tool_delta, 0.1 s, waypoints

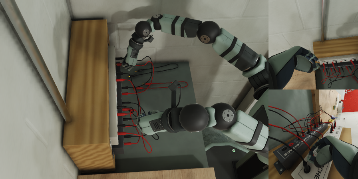R -54 1086 762, -58 80 15, 5 22 -97, 0, tips 15 31 92, 16 45 92, 6 36 58, -8 34 52. L 33 776 357, -8 79 60, 90 -20 39, 9, tips 13 -29 105, 18 -50 105, 3 -50 105, -10 -51 102. Base. Camera 1363, -1 87 50, 100 1 0

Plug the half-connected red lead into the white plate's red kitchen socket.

R496501502500500500501t504525481i505478481m500500497r500500498 L500500500500500500501t500500500i500499500m500500500r500499500 B500500500
